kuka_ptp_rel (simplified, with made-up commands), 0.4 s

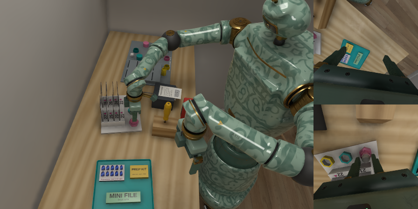R joints 89 18 -92 64 -126 97 -154, 597 -120 69, 0 0 -100, 15 99 0, 33. L joints 116 45 -94 94 142 -119 89, 521 245 277, 0 0 -100, 0 100 0, 110. Torso joints 284. Base. Camera 788 604 955, -26 -63 -73, -95 30 8

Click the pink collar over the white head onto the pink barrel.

R: PTP_REL {A1 1.10, A2 0.41, A3 -0.08, A4 0.82, A5 0.36, A6 0.94, A7 -0.11}
